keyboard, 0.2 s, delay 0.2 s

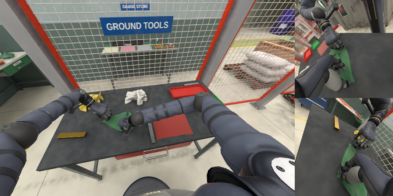R -145 614 308, 0 100 1, -90 0 44, 0, tips 14 41 125, 22 51 126, 4 49 126, -13 47 122, -28 49 109. L -303 592 386, 2 100 0, -97 2 25, 30, tips 15 -24 124, 21 -69 125, 4 -69 126, -12 -70 122, -28 -72 110. Base. Head -15 45. Camera 1480, 0 71 71, 100 0 0

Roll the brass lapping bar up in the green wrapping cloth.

L> d2 f4 e5 x1
